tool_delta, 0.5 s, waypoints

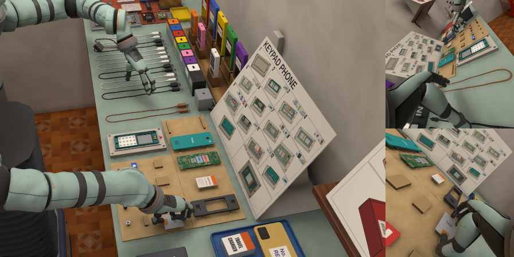R -16 913 676, 0 100 5, 97 -1 22, 26, tips 14 12 91, 13 66 91, 5 36 57. L -138 851 1143, 0 100 0, -76 0 66, 81, tips 13 10 103, 18 -89 104, 3 -90 105. Base. Camera 922, 2 67 74, 100 -4 0

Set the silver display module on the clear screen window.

R506500483501500500485t500504499i501496499m500500497 L500500500500500499500 B500501500
